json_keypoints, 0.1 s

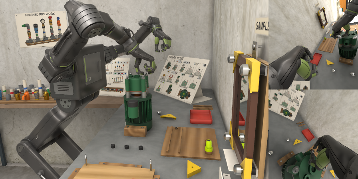R 362 45 259, 1 1 -100, 85 52 1, 7, tips 17 31 106, 18 63 108, 7 43 74, -10 40 66, -22 39 60. L 371 297 338, 0 -26 -97, -82 55 -15, 8, tips 18 -30 106, 18 -64 108, 6 -44 74, -10 -40 66, -22 -39 60. Base. Camera 723 -1034 487, -36 90 -25, 93 36 -5
{"right": {"points": [361.1, 44.4, 378.7, 350.7, 38.3, 258.5, 374.1, 52.6, 258.9], "thumb": [17.2, 30.9, 106.1], "index": [17.8, 63.3, 107.8], "middle": [6.7, 43.3, 74.3], "ring": [-10.1, 40.4, 65.7], "little": [-21.7, 39.1, 59.6]}, "left": {"points": [370.7, 327.3, 454.0, 359.3, 304.5, 335.9, 382.7, 288.7, 340.1], "thumb": [17.8, -30.3, 106.3], "index": [17.9, -63.9, 107.9], "middle": [6.0, -43.6, 74.0], "ring": [-9.7, -40.1, 66.1], "little": [-21.6, -39.4, 60.0]}, "base": [0.0, 0.0, 0.000]}

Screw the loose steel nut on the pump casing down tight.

{"right": {"points": [362.3, 45.1, 378.8, 354.8, 35.2, 258.6, 371.2, 57.6, 259.0], "thumb": [17.1, 30.7, 106.1], "index": [17.8, 63.2, 107.7], "middle": [6.6, 43.3, 74.5], "ring": [-10.1, 40.4, 65.8], "little": [-21.4, 39.1, 59.7]}, "left": {"points": [370.8, 327.5, 453.7, 359.2, 304.7, 335.6, 382.7, 288.8, 339.8], "thumb": [17.7, -30.3, 106.6], "index": [17.9, -63.7, 107.8], "middle": [5.9, -43.7, 73.5], "ring": [-9.8, -40.2, 65.8], "little": [-21.3, -39.4, 59.5]}}
